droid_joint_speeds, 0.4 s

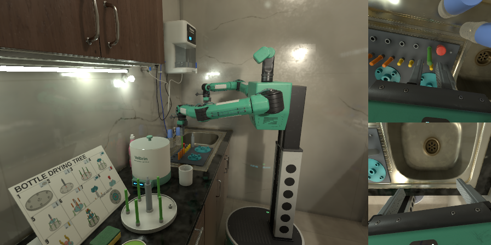R joints 125 79 -122 115 -83 89 -145, 476 -451 288, 0 1 -100, -1 -100 -1, 110. L joints 78 -7 -88 54 78 -86 51, 655 -139 136, 0 0 -100, -18 -98 0, 27. Torso joints 756. Base. Camera 382 1402 609, 16 -96 -23, -99 -16 -2

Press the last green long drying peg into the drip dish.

[0.00, 0.00, 0.00, 0.00, 0.00, -0.01, 0.00, 0.00, -0.11, -0.05, -0.10, -0.13, -0.03, 0.15, -0.06, 0.76, 0.003, 0.000, 0.000, 0.000]
